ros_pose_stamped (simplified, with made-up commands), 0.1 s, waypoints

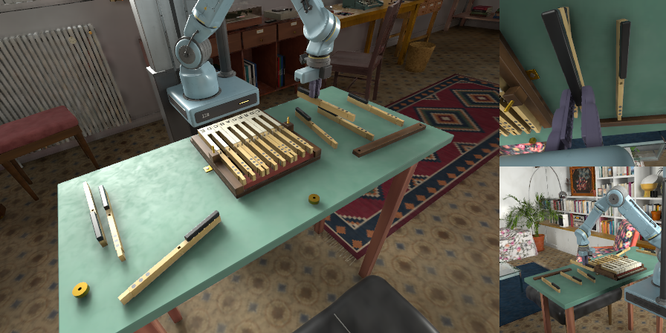R 496 235 113, 0 -1 -100, 0 100 -1, 10. Base. Camera 1089 -361 479, -68 37 -63, 53 85 -8
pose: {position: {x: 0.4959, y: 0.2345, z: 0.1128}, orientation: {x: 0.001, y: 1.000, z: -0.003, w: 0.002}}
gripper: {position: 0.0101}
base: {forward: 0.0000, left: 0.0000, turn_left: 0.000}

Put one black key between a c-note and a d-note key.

pose: {position: {x: 0.4934, y: 0.1342, z: 0.1340}, orientation: {x: -0.003, y: 1.000, z: -0.002, w: -0.002}}
gripper: {position: 0.0000}
base: {forward: 0.0000, left: 0.0002, turn_left: 0.000}
